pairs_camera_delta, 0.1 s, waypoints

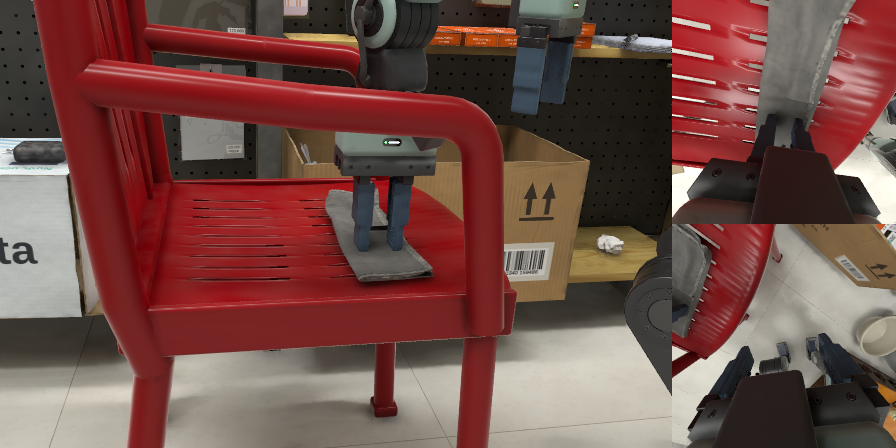R 247 -153 780, -4 94 35, 57 -26 78, 94. L 45 13 683, -5 94 35, 98 -2 18, 25. Camera 660, 4 -94 -35

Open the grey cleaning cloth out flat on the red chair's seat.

R: position x=+0 y=+0 z=+0 | L: position x=+0 y=+1 z=+1 rotation rx=+0.4 ry=-0.4 rz=-0.4 grip=-5
